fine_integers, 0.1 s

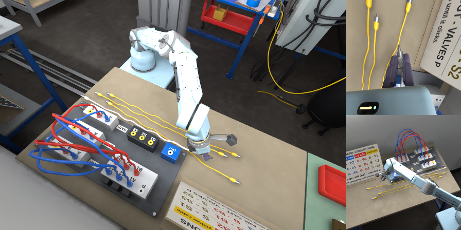R 558 553 99, 2 45 -89, 88 41 23, 12. Camera 833 500 665, -54 -17 -82, -43 90 9
55840,55337,9908,-14782,-24514,-6001,1189

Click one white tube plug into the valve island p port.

57346,53751,11052,-14002,-26388,-5460,702
